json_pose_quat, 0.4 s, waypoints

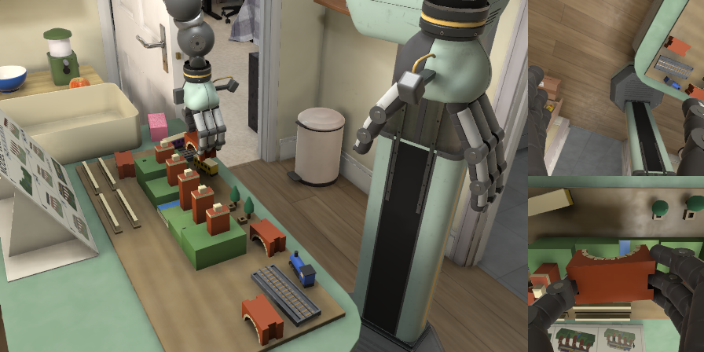R 341 -347 174, 1 0 -100, 27 96 1, 58, tips 0 -42 145, 23 40 146, 0 34 147, -23 39 147. L 562 253 444, 0 0 -100, 0 -100 0, 126, tips 0 76 145, 23 -74 147, 0 -74 147, -23 -74 147. Base. Camera 1055 432 729, -66 -54 -53, -65 76 2
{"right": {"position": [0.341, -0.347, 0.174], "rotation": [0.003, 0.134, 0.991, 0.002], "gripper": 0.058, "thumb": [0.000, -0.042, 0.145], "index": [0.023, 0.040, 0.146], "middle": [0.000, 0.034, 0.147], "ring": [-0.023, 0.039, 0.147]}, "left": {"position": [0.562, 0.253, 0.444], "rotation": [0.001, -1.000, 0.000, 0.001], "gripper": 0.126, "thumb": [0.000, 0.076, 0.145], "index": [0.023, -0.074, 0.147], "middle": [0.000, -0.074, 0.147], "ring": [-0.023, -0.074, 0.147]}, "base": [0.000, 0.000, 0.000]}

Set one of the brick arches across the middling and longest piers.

{"right": {"position": [0.388, -0.354, 0.182], "rotation": [-0.001, 0.173, 0.985, 0.001], "gripper": 0.043, "thumb": [0.000, -0.016, 0.140], "index": [0.023, 0.026, 0.145], "middle": [0.000, 0.020, 0.144], "ring": [-0.023, 0.025, 0.145]}, "left": {"position": [0.563, 0.253, 0.444], "rotation": [0.000, -1.000, 0.000, 0.001]}}
